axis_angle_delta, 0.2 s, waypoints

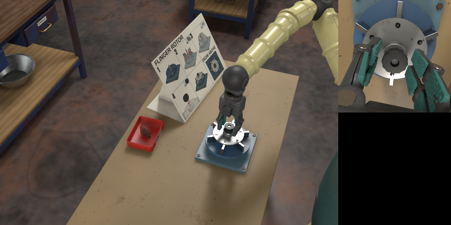R 553 -122 947, 0 0 -100, -98 19 0, 49. Base. Camera 362 902 2030, 28 -66 -70, -93 -37 -2

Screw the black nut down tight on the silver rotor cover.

position: -0.1 0.0 -0.1; rotation: 0.00 0.01 1.00 50.0
base: 0.1 0.0 0.0
